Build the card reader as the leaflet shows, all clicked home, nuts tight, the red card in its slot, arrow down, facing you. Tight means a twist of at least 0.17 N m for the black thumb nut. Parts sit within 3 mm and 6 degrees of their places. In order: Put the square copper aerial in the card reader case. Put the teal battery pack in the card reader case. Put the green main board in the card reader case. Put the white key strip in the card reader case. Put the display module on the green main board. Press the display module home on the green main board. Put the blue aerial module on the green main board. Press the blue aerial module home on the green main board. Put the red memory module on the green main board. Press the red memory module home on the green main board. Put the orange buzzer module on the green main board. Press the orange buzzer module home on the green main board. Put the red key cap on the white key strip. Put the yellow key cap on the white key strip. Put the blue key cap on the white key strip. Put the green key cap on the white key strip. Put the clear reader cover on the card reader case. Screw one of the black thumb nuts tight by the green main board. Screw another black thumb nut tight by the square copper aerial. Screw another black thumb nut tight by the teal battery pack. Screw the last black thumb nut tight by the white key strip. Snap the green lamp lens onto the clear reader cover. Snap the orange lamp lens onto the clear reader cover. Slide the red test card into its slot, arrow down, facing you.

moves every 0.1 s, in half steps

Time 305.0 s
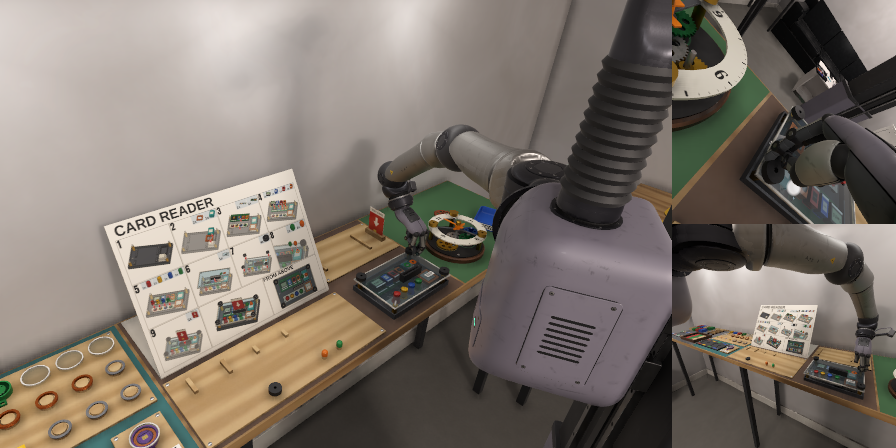C531 R560663502500600500562499422000t507550596i522542604m509551607r491536547e565576464

R490470501t508505499i495490496
Rt507505498m494480490
R496486499m495481490
Rt507507497m495481490
Ri499497499
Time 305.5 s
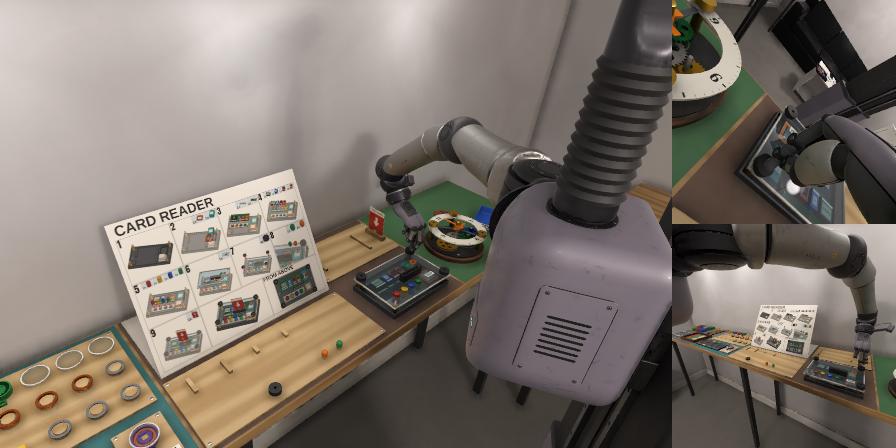C531 R558659503500600500562500422000t507549598i518534602m507550608r491536547e566573464

Rm498481490
Rt507504499i500499500m497483491r500501499
Rt506498502i501502501m498486493r500501498
Rt507495503i501505502m500490495r500500499
Rt506484504i502513503m500500497r500498504
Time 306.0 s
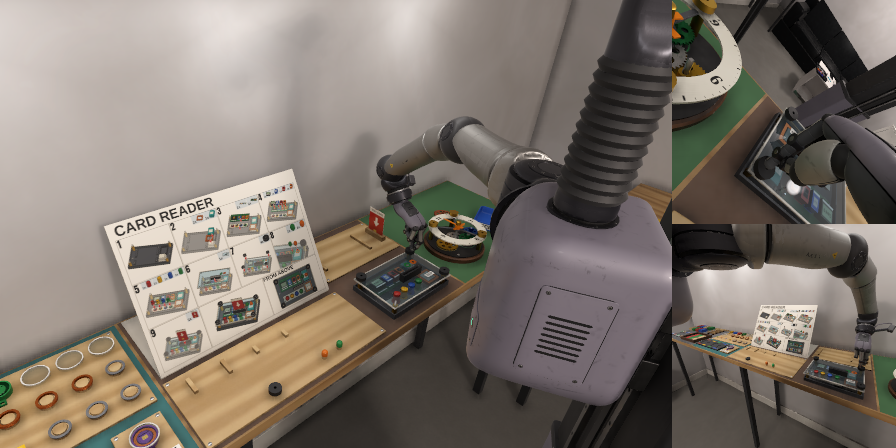C531 R559659503500600500562500422000t507547599i518535603m506549608r491537545e566573464

Rt505474505i502520503m499509498r500498506
Rt504474504i502520502m500512499r500498509
Rt502482502i500514500m500510500r500499507
hold
Rt500498501i500503500m500501499
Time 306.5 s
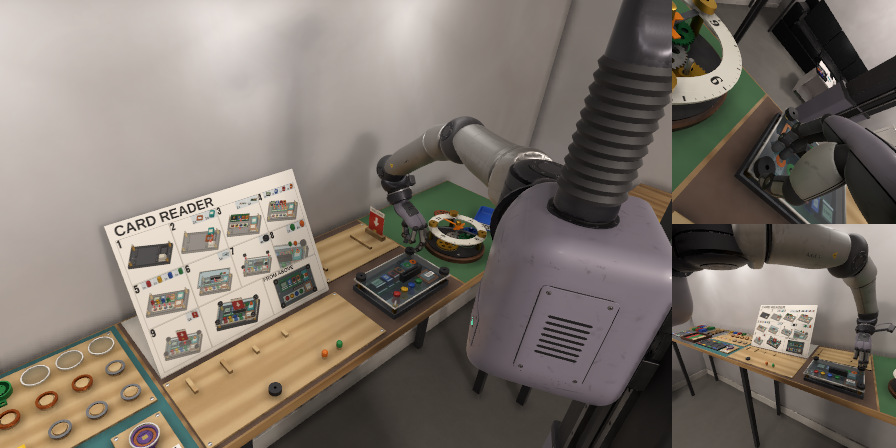C531 R559659503500600500562500422027t513519604i520558605m505560606r491534555e566573464

Rm500500499
hold
Rt500501500
R499498498500480500500
R499498498500454500500
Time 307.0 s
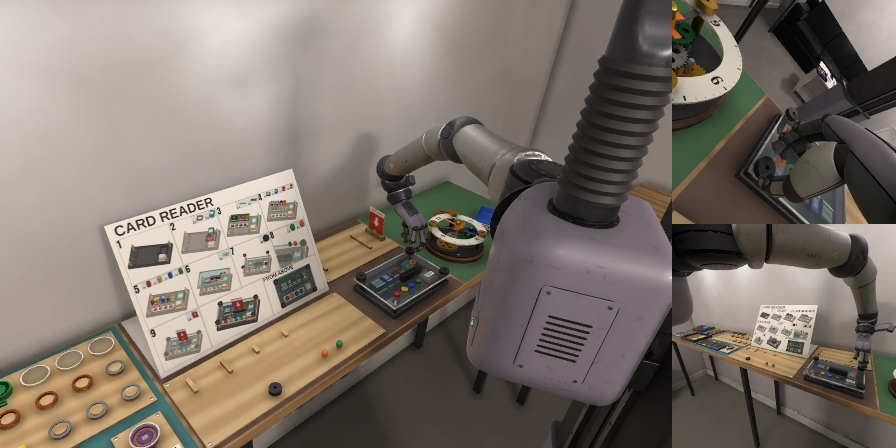C531 R559659503500600500564500423028t513519605i520560606m506560605r491534556e566573464

R499498498500432500500
R499498496500422500500
R499498498500420500500
R499496498500420500500
R499498498500420500500
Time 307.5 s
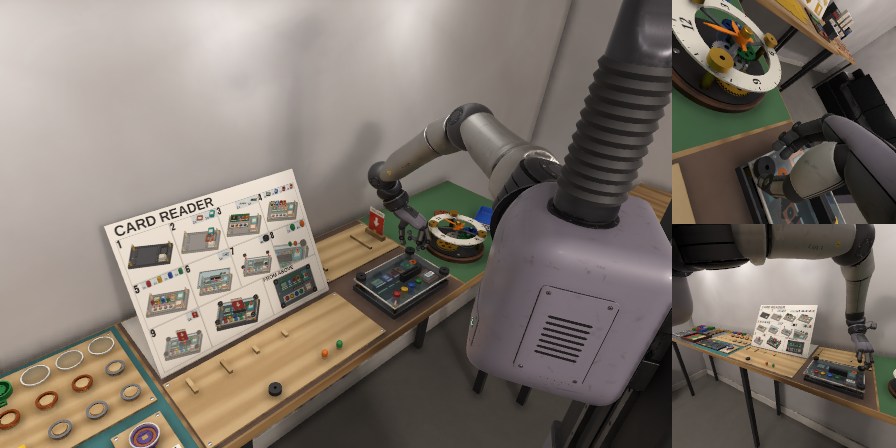C531 R559659503500600500593500463028t513519605i520560606m506560605r491534556e569566465

R499498496500420500500
R499498496500420500500
R499498498500420500500e533472497
R499498498500418500500
R499498498500420500500
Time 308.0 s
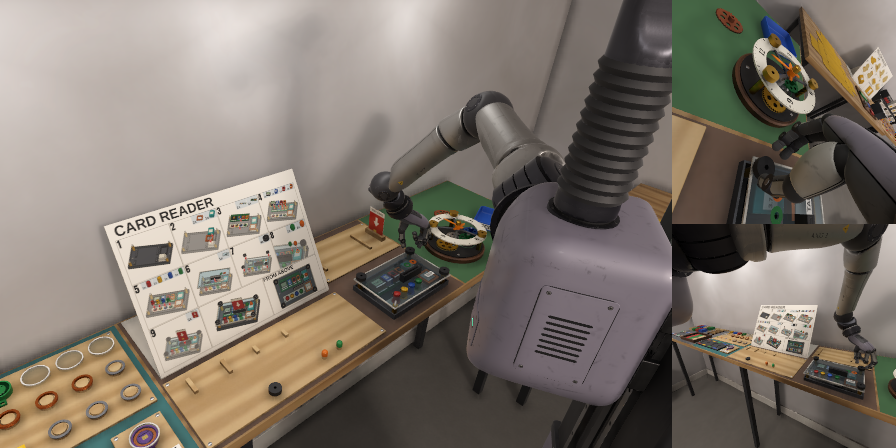C531 R559659503500600500596500529028t513519605i520560606m506560605r491534556e576560465

R501498497500420500500
R499498498501420502500
R499498498500420500500
R499498498500420500500
R501498497500420500500
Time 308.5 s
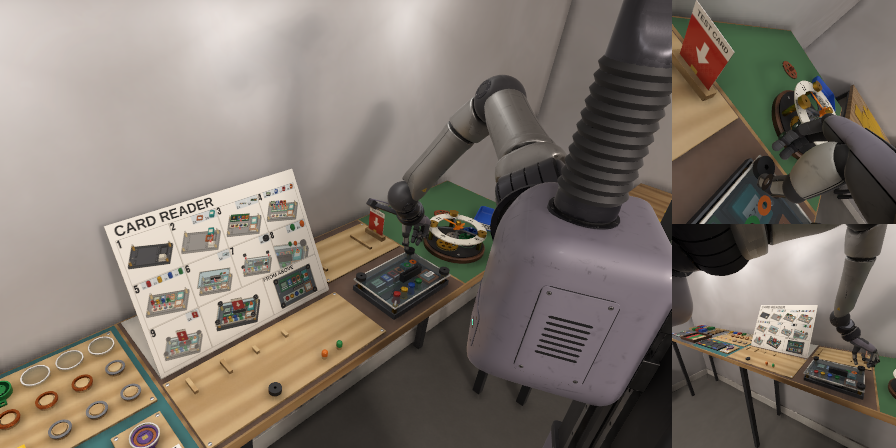C531 R559659503500600500567500574028t513519605i520560606m506560605r491534556e578551463

R501498497500420500500
R501498497500420500500
R499498498500420500500
R499498498501420502500e520488496
R497498499501420502500e522494497
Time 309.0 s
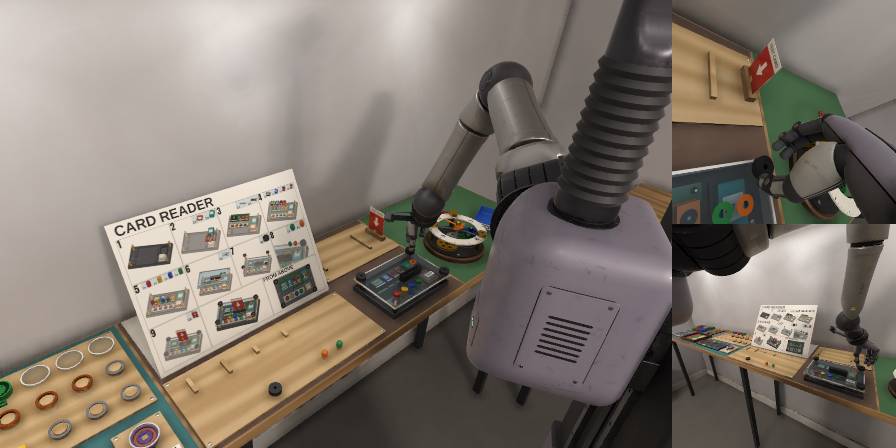C531 R559659503500600499512501599028t513519605i520560606m506560605r491534556e580546462

R499512496500438500500e515506501
R501528496e504526507
R501530497e499530509
Re496520506
R497506499
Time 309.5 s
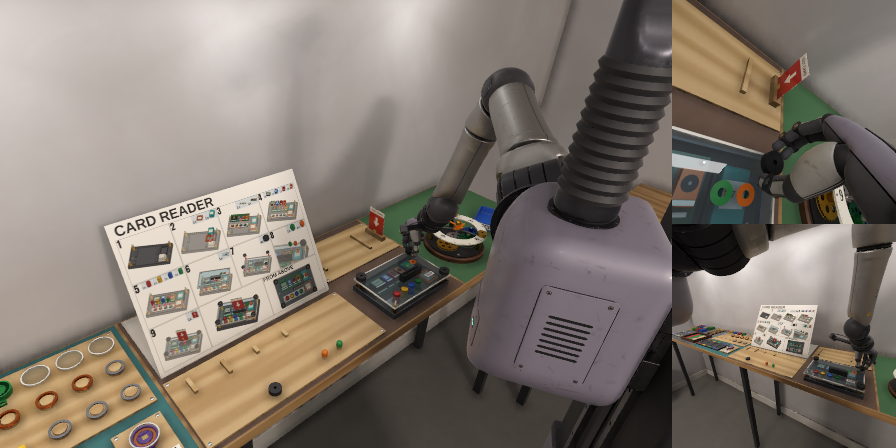C531 R559663503500600499479501598028t513519605i520560606m506560605r491534556e581549462

hold
hold
hold
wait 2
R498498501
hold
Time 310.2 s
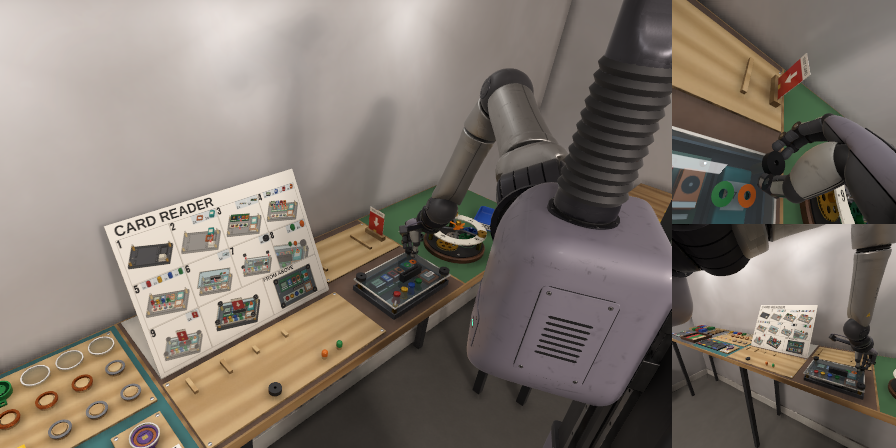C531 R559663503500600499480501598028t513519605i520560606m506560605r491534556e581549462

hold
hold
Rt500503500i500497500m500499500
Rt500506500i500494500m500495500
Ri500494500
Rt500501500i500494500m500495500
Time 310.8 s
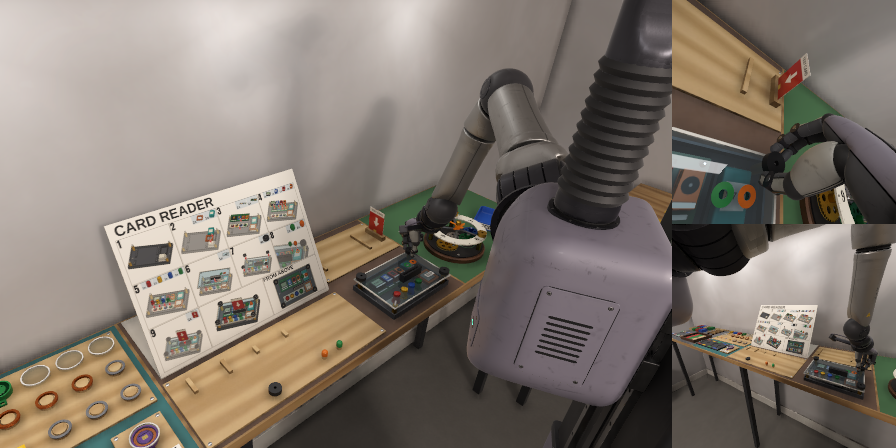C531 R559663503500600499480501598020t513522605i520555606m506556605r491534556e581549462

Rm500495500
Rt500503499m500499500
Rt501514496i499494498m500496498r500500499
R499498496t502524492i498490496m499493496r500500497
Rt503528489i498487495m499489495
R499498498500510500500
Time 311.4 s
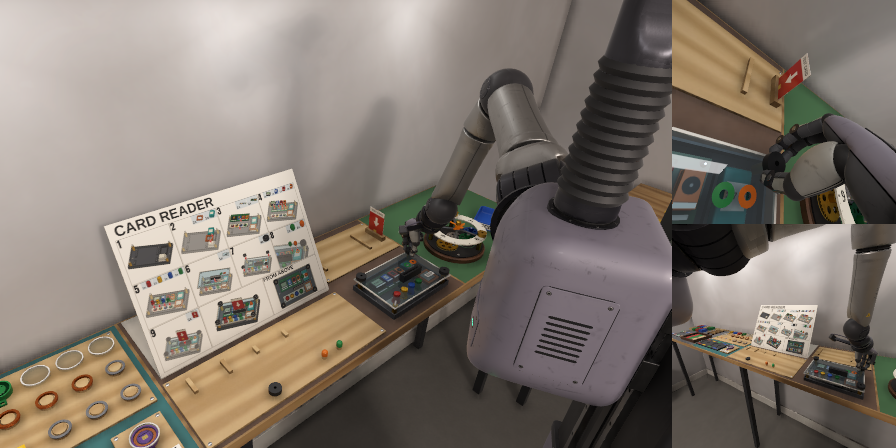C531 R559664503500600499480501598016t513524604i520553605m505554605r491534553e580549462

R500498500500526500500t503526490r500500498
R498498501502540499500t502521493i497489497m500492497r500500498
R498498501502548499500t502519494i497491497m500493497r500500498
R500498500500550500500t504522492i497490496r500500498
R502498499499550498500t506524491i497488496m500491496r500501498
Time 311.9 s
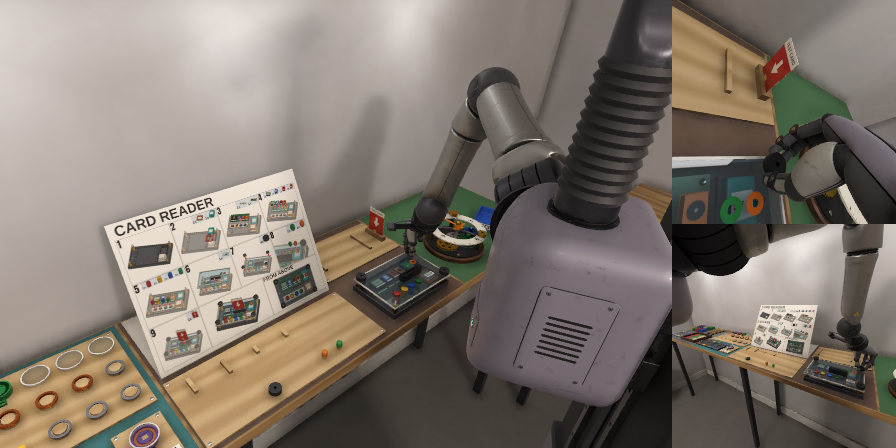C531 R558664503500600500506500600016t509524604i521552605m505554605r491534551e574549463

R502498499499550498500t508526490i497488495m500489495r500501498e461502498
R502498499499550498500t509526490r500501498
R499498498500550500500t510526490i498487495m500490496r500501498
R499496498500550500500t512526490
R499496498500550500500
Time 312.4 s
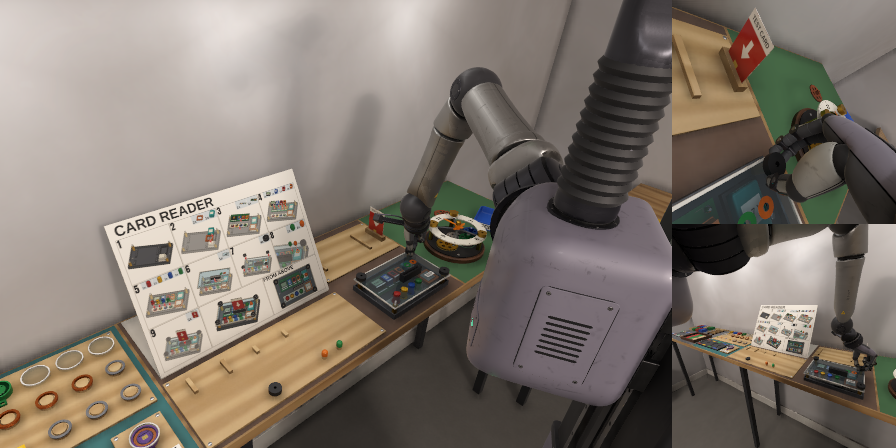C531 R559664503500600499542501591014t506525604i521551605m506553605r491536547e566549462

R499496498500550500500
R499498498500544500500t516526490m498489495
R499498498500532500500
R499496498500524500500t519525490
R497496499500518500500
